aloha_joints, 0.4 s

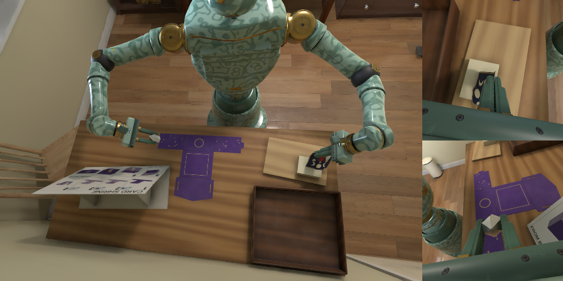R joints 65 83 -57 96 -67 89 -107, 450 -352 146, 9 81 -58, 99 -11 0, 27. L joints 66 55 -40 86 -118 115 -118, 533 306 112, 2 -55 -83, -97 21 -16, 0. Torso joints 270. Base. Camera 758 -12 996, -32 -11 -94, 0 99 -12
[1.153, 0.959, -0.702, 1.500, -2.066, 2.009, -2.056, 0.00, 1.136, 1.454, -0.991, 1.670, -1.161, 1.558, -1.868, 0.25, 0.270, 0.000, 0.000, 0.000]

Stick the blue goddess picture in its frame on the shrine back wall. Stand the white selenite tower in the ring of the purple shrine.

[1.153, 0.959, -0.702, 1.500, -2.067, 2.009, -2.056, 0.00, 1.136, 1.452, -0.992, 1.661, -1.167, 1.570, -1.876, 0.22, 0.270, 0.000, 0.000, 0.000]
